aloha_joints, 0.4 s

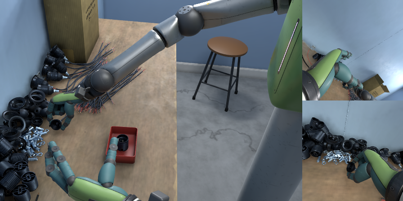R joints 67 -2 -107 40 33 -26 99, 721 79 36, 16 36 -92, 99 -8 14, 16, tips 15 25 124, 15 67 125, 6 45 63, -10 43 56, -22 41 50. L joints -30 62 4 110 44 28 104, 473 353 290, 50 -85 17, -85 -52 -8, 96, tips 15 12 123, 21 -106 124, 4 -106 125, -13 -107 122, -28 -104 102. Camera 270 709 714, 17 -77 -61, -96 -26 6
[-0.529, 1.079, 0.068, 1.915, 0.769, 0.490, 1.813, 1.00, 0.015, 0.012, 0.123, 0.021, -0.106, 0.124, 0.004, -0.106, 0.125, -0.013, -0.107, 0.122, -0.028, -0.104, 0.102, 1.170, -0.035, -1.871, 0.694, 0.573, -0.453, 1.721, 0.17, 0.015, 0.025, 0.124, 0.015, 0.067, 0.125, 0.006, 0.045, 0.063, -0.010, 0.043, 0.056, -0.022, 0.041, 0.050]

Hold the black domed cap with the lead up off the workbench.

[-0.529, 1.079, 0.068, 1.914, 0.769, 0.490, 1.813, 1.00, 0.015, 0.012, 0.123, 0.021, -0.106, 0.124, 0.004, -0.106, 0.125, -0.013, -0.107, 0.122, -0.028, -0.104, 0.102, 1.156, -0.041, -1.824, 0.665, 0.685, -0.467, 1.545, 0.00, 0.016, 0.034, 0.122, 0.016, 0.058, 0.123, 0.006, 0.045, 0.063, -0.010, 0.043, 0.056, -0.021, 0.041, 0.050]
